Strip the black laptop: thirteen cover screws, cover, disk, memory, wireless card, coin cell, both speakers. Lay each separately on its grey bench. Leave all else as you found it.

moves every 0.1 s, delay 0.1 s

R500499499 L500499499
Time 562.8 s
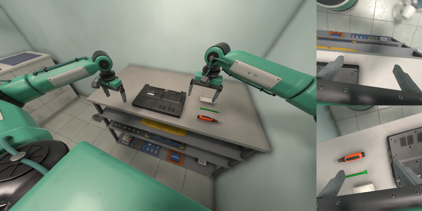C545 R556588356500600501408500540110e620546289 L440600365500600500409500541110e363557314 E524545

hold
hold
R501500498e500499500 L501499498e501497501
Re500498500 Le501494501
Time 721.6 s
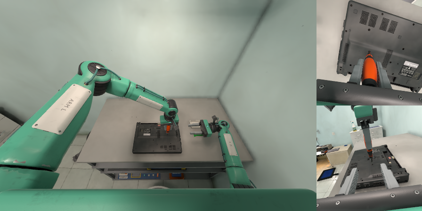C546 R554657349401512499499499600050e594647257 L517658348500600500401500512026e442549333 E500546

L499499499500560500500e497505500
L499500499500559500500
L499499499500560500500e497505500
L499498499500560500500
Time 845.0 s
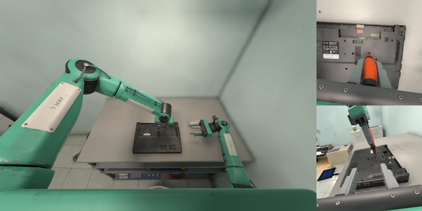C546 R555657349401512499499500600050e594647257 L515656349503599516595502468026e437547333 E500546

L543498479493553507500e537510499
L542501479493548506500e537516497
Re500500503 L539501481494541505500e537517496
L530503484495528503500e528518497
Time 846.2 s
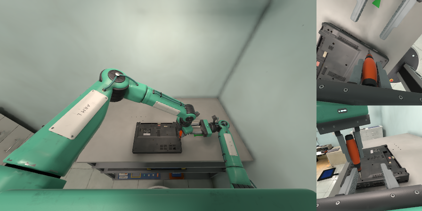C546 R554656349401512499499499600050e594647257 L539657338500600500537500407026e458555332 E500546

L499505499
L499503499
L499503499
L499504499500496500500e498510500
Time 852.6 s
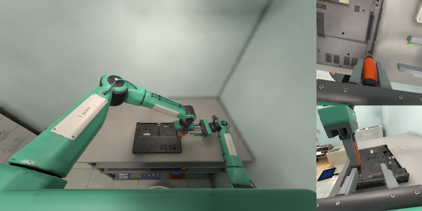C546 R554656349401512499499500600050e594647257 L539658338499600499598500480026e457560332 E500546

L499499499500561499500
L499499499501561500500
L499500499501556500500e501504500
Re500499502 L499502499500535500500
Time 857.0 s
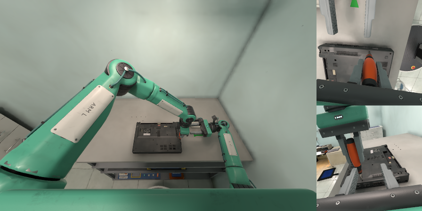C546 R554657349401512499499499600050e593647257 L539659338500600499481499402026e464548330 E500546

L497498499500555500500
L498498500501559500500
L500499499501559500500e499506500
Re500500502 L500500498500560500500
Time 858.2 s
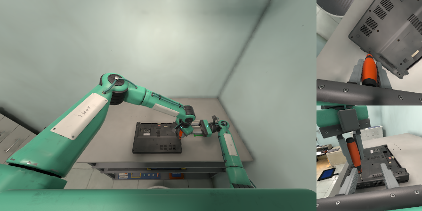C546 R554656349401512499499500600050e594647257 L539658338500600499470501595026e457559332 E500546

L499499499500560500500e501502500
Re500497502 L499499499500559500500
L499498499501559500500
L499498499501561500500
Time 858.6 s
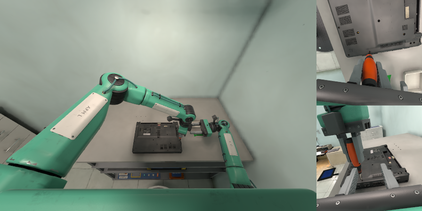C546 R554657349401512499499499600050e594647257 L539659338500600500555500583026e457559332 E500546

L499500499500561500500e500505500
L499499500500561500500
L499499500500560500500e500503500
L499499499500559500500
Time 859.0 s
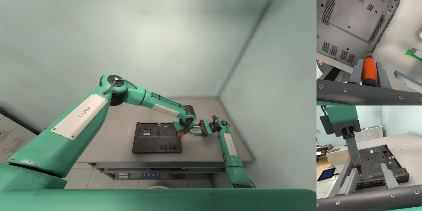C546 R554656349401512499499500600050e594647257 L539658338499600500600501508026e456560332 E500546

L499498499500560499500e500501500
L499499498500561499500
L499499499500560500500e501503500
Re500500502 L499500499500559500500e502502500
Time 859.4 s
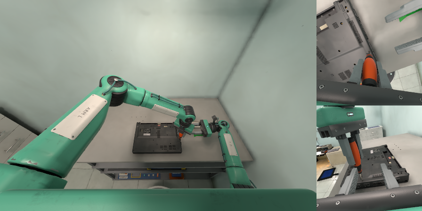C546 R554656349401512499499499600050e594647257 L539658338500600500569500427026e456561332 E500546

L500501500500542500500
L499504499
L499505498500487500500
L498504498500459500500e501504499
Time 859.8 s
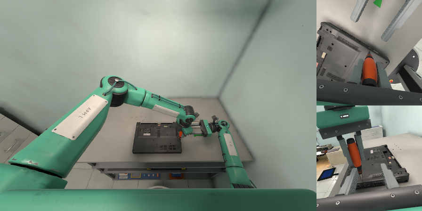C546 R554657349401512499499499600050e594647258 L539659338500600500545500411026e456562332 E500546

Re500500502 L498504499500443500500e501503500
L499505499500439500500e501504499
Re500503502 L499504499500438500500e501504500
L499505498500439500500e501503499
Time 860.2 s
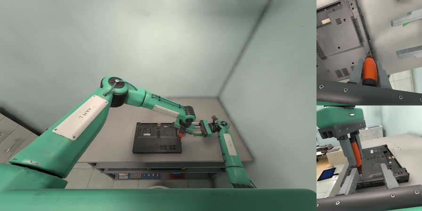C546 R555657349401512499499499600050e594647258 L539660338499600500597501476026e457562332 E500546

Re500503502 L499504498500439499500e501503500
L499504498500438499500e501503500
L499504498500438499500e501504500
L499504498500438499500e501505500
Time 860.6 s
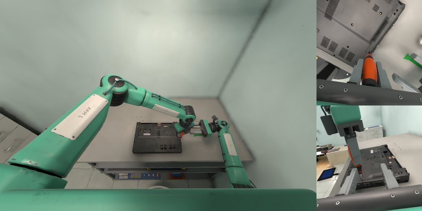C546 R554657349401512499499500600050e594647258 L539659338500600500579500561026e457560332 E500546

L499504498500439499500e501505500
L499504499499437499500e500503500
L500505499499438499500e502502499
L500505498500438500500e502503499
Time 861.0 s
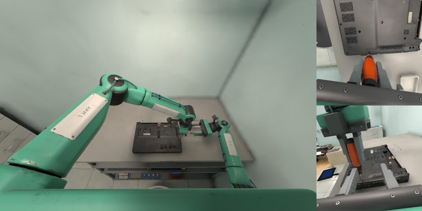C546 R555657349401512499499500600050e594647258 L539659338500600499502501600026e457560332 E500546

L500505498501439500500e503503499
L499504499500438499500e500503500
L499505499500438499500e500504500
L499505499500438499500e500504500
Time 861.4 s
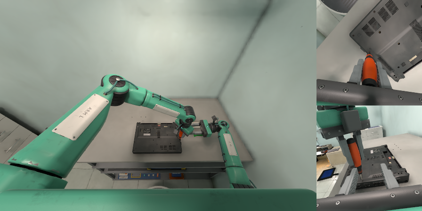C546 R554657349401512499499499600050e594647258 L539659338499600499423500564026e458559332 E500546

L499505499501438499500e500503500
Re500498502 L499505499501438499500e502502500
L499505499500439499500e501501500
Re500497502 L499505499500438499500e503501499
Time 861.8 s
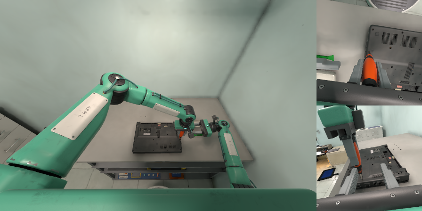C546 R555656349401512499499499600050e594647258 L539658338500600499402500481026e458558332 E500546

L500505499501438500500e503502499
L500505499501440500500e503502499
L499505499500451499500e500504500
L499505499500467499500e499504500
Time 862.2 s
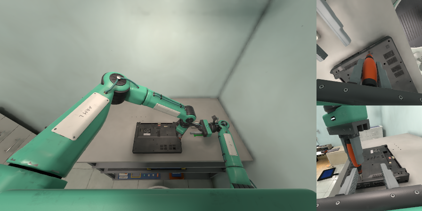C546 R554656349401512499499499600050e594647258 L539659338499600500448499415026e459557332 E500546

L499505499500477499500e500504500
L499505499500480500500e503502499
L499505499500481500500e503500499
L500505497500481500500e511489498
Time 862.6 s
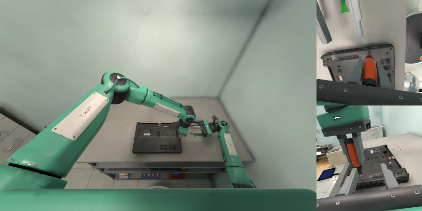C546 R555657349401512499499499600050e594647258 L539660338499600499476499403026e459558332 E500546

L499505497500483499500e531462491
L499504499501489499500e529466491
Le515488495
L499504499500498500500
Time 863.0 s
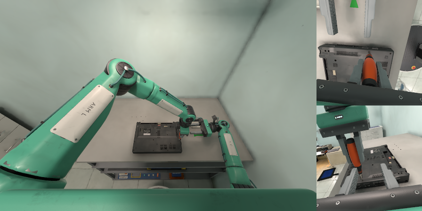C546 R554657349401512499499499600050e594647258 L539659338499600500491500400026e468544329 E500546

hold
hold
L499501499e498504501
L499498498501503500500e493508503
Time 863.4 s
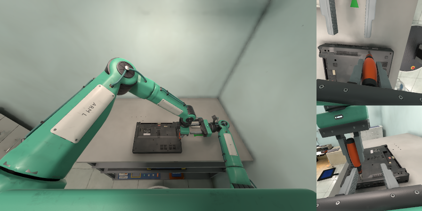C546 R554656349401512499499499600050e594647258 L539659338500600499491499400026e468544329 E500546

L499498498500524500500e478529508
L498498498500547500500e474537509
L497499500500557499500
L499498499500559499500
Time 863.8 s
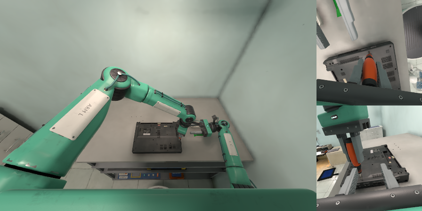C546 R554656349401512499499500600050e594647257 L539658338500600500438500422026e459555331 E500546

L500499498500559500500e499506500
L500499499501560500500
L499499499501560500500e501503500
L498500499500560500500
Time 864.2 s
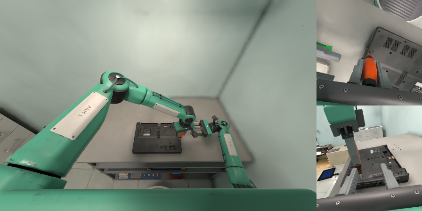C546 R554657349401512499499499600050e594647257 L539659338500600500400500499026e458557332 E500546

L499499499500560500500e499505500
L499499499500560500500
L499498499500560500500e500503500
L499499499500560500500
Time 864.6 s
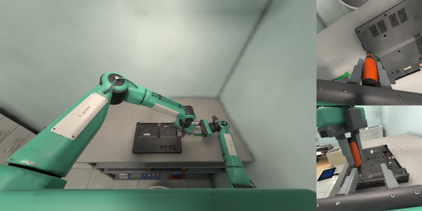C546 R554657349401512499499499600050e594647257 L539658338500600499436501577026e457558332 E500546

L499499499500560500500e500504500
L499499499500560500500
L499499499501560500500e500503500
Re499497503 L499499499501561500500e501502500
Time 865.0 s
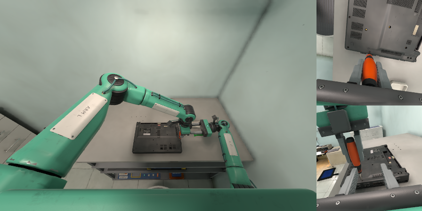C546 R554656349401512499499500600050e594647257 L539658338500600500520501598026e456559332 E500546

L499499499500560500500
L499499499500560500500e500503500
Re500500502 L499500499500560500500
L500498500500560500500
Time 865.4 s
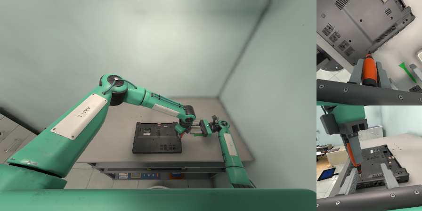C546 R554656349401512499499500600050e594647257 L539658338499600500590501545026e457559332 E500546

L500498499500559500500e500504500
Re500499502 L499500498500560499500e500502500
L499499499500560499500
L499498500500560500500e500503500
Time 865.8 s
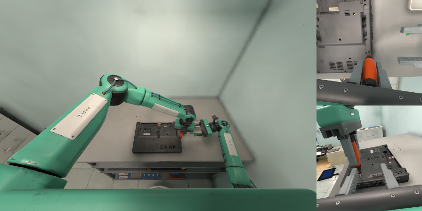C546 R554657349401512499499499600050e594647257 L539659338500600500591500458026e456561332 E500546

Re500501502 L498500499500560500500e501503500
L499499499500556500500
L499502499500535500500
L499506498500509500500
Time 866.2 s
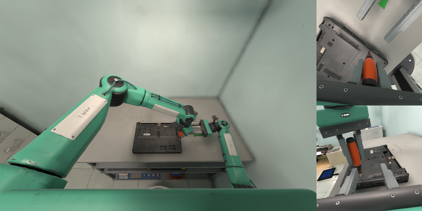C546 R554657349401512499499499600050e594647257 L539659338499600500539500408026e456562332 E500546

L499504499500477499500e502504500
Re499499502 L499504499500453499500e502502499
L499504499500442500500e502502499
L499504499500438500500e502503499
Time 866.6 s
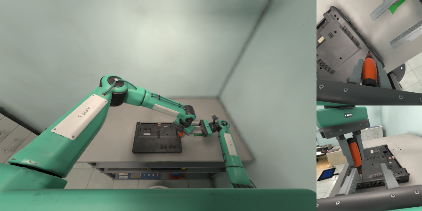C546 R554657349401512499499499600050e594647258 L539660338500600500581500441026e456562332 E500546

L498504499500438500500e501505500
L498504499500439500500e501505500
L499504498500438500500e501504500
Re500498502 L499504498500438500500e502502499
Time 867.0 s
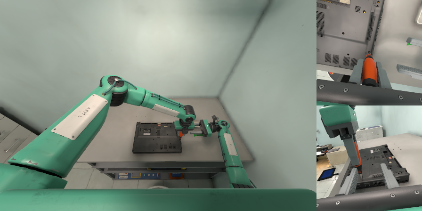C546 R554656349401512499499499600050e594647258 L539658338500600500596500527026e457560332 E500546

L499504498500438500500e502501499
L499505498500438499500e500504499
Re500501502 L499504498500438499500e500504500
L499504498500439499500e501503500
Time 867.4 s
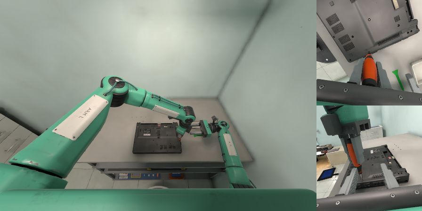C546 R554657349401512499499499600050e594647258 L539660338500600500539500592026e457561332 E500546

L499504498499439500500e501504500
L499505498499438499500e502504500
L499505498500438499500e501504500
Re500496502 L499505498500439499500e502503499
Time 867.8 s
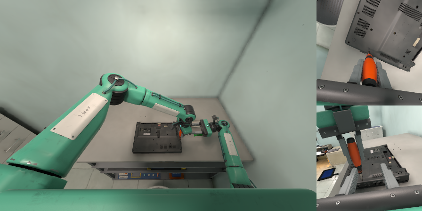C546 R555656349401512499499499600050e594647258 L539658338500600500453500588026e457559332 E500546

L500505498500438499500e502502499
L500505499500438499500e502502499
Re500502502 L500505499500439499500e502504500
L500505499500438499500e501504500
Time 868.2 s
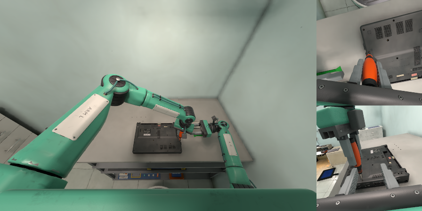C546 R555657349401512499499499600050e594647258 L539660338499600500402500518026e458559332 E500546

L500505499500439499500e501503500
L499505499500439499500e501501500
Re499497502 L499505499501439499500e502501499
L499505499501441500500e504501499
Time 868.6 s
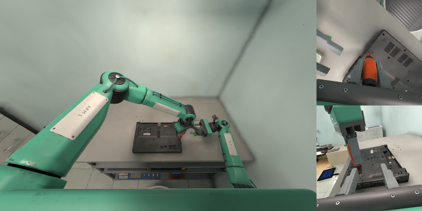C546 R555656349401512499499500600050e594647258 L539658338500600500424499435026e458557332 E500546

L499505499500455500500
L499505499500471499500
L499505499501478499500
L499505499500480500500
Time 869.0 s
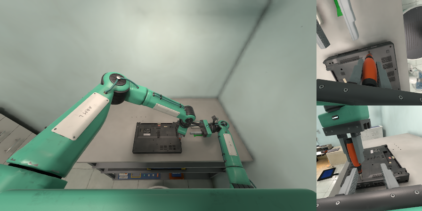C546 R554657349401512499499499600050e594647258 L539659338500600500465500406026e459558332 E500546

L499505499500481500500e505499499
Re500500502 L500505497500482500500e519477495
L499503498500484499500e531460491
L499500499
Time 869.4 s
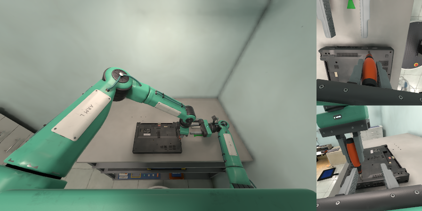C546 R555657349401512499499499600050e594647258 L539659338500600499489499401026e466548330 E500546

L499498499501496500500
L499497499
hold
hold
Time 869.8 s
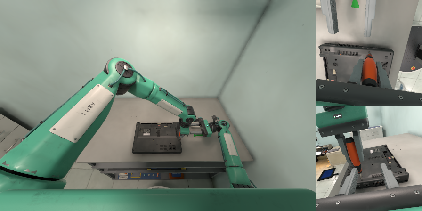C546 R554656349401512499499500600050e594647257 L539658338500600500492500400026e467544329 E500546

L499499499500500500500
hold
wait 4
L498499499
hold
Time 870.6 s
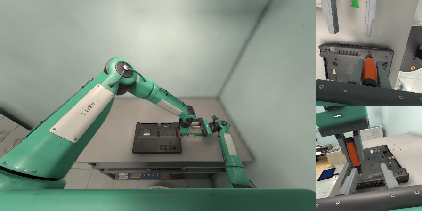C546 R554656349401512499499499600050e594647257 L539658338500600500492500400026e466544329 E500546

hold
hold
L500499498500525500500e482528507
L500499498500550500500
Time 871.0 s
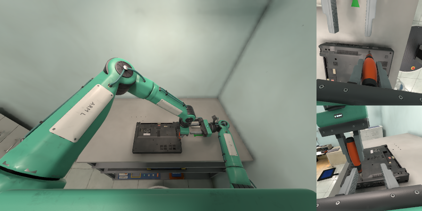C546 R554657349401512499499499600050e594647257 L539658338500600500478500403026e463548330 E500546

Re501499503 L497500500500559500500e480533505
L498499500500560500500
L499500499500560500500
L500499499500560500500e499505500
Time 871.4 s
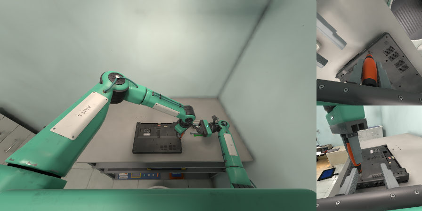C546 R554657349401512499499500600050e594647257 L539659338500600500410500456026e457558332 E500546

L500498498500559500500
L499498498500560500500e499503500
L498499499500560500500
L499500500500559500500e500505500
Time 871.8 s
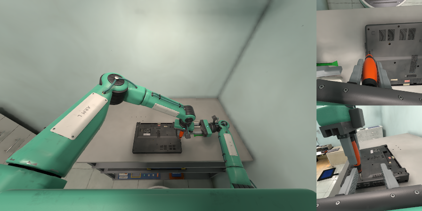C546 R554657349401512499499499600050e594647257 L539658338500600500409500542026e456559332 E500546

L499500499500560500500e501504500
L499498499500560500500
L499498499500560500500e500502500
Re499496503 L499499499500560500500
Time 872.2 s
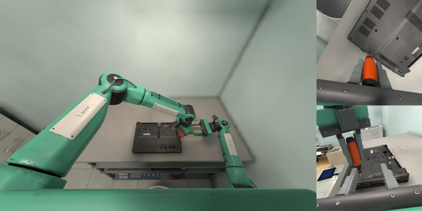C546 R554656349401512499499499600050e594647257 L539657338500600499476501597026e456559332 E500546

L499499499500561500500
L499499499500560500500e500504500
Re500499502 L499500499500560500500
L499498499500561499500
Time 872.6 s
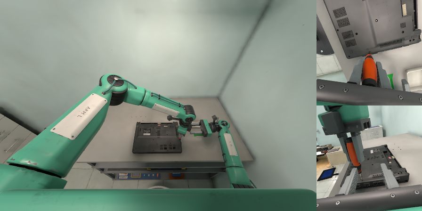C546 R554656349401512499499500600050e594647257 L539658338499600499561501579026e456560332 E500546

L499498499500560499500
L499500499501559500500e501503500
L499499500501561500500
L500498499500561500500e501501500
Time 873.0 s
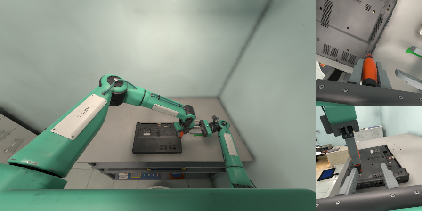C546 R554656349401512499499500600050e594647257 L539657338500600500600500502026e456560332 E500546

Re499495503 L499498499500560500500
L499499499500560500500
L499499499500561500500e500503500
Re500500502 L499500499500556500500
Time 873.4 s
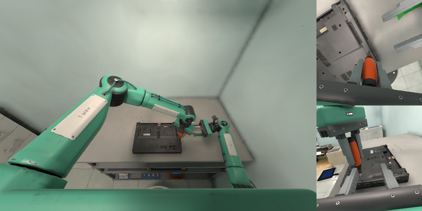C546 R554656349401512499499499600050e594647257 L539658338499600500564500423026e456561332 E500546

L499502499500536500500
L499505499500509499500
L499505498500477499500
L499504498500453500500e501506499
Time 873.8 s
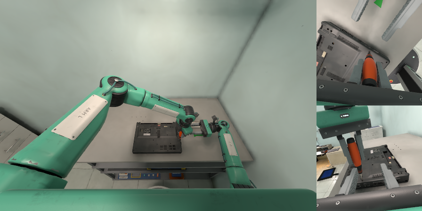C546 R554657349401512499499499600050e594647258 L539659338500600500550500413026e456562332 E500546

L499504499499441500500e502504499
Re500502502 L499504499499438500500e501503500
L499504498500438499500e500504500
L499504498501438500500e501504500
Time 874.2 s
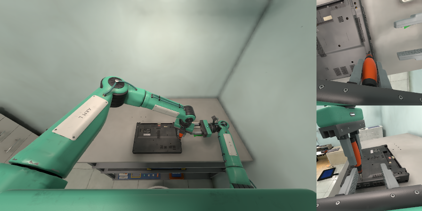C546 R554657349401512499499500600050e594647258 L539659338499600500598500483026e456562332 E500546

L499504499500439500500e501505499
Re500499502 L499504499500439499500e500504500
L498504499500438499500e500502500
L498504498500438499500e500503500
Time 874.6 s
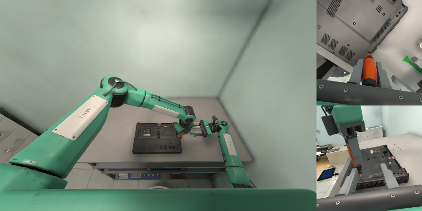C546 R554657349401512499499500600050e594647258 L539659338500600500576500565026e456561332 E500546

L499504498500438500500e501504500
Re500501502 L499504498500438500500e502504499
L499504499500438500500e501504499
Re500496502 L499504499500438499500e501503499
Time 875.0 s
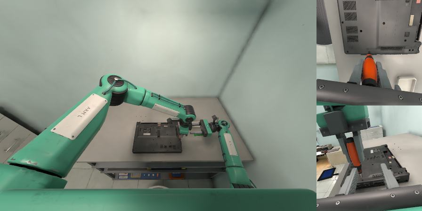C546 R555657349401512499499499600050e594647258 L539659338499600500496500600026e456562332 E500546

L499504499500438499500e501504500
L499504499500439499500e501503500
L499504499500438500500e501504499
Re499499502 L499504499500437500500e502503499
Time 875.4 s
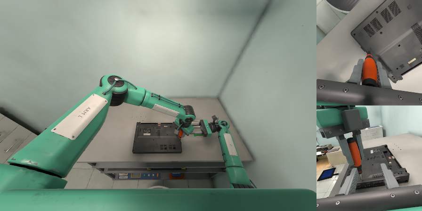C546 R555657349401512499499499600050e594647258 L539660338500600499420500560026e456561332 E500546

L499505499500437500500e502503500
Re500503502 L499504499501438500500e501502500
L499504498501439500500e501501499
Re500496502 L499505499500438499500e502502499
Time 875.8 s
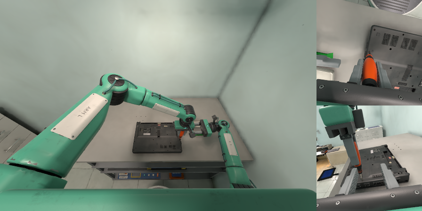C546 R554657349401512499499499600050e594647258 L539660338499600500403499474026e457561332 E500546

L498505499500438499500e502502500
L499504499500441500500
L499505499500457500500
L499505499501475500500
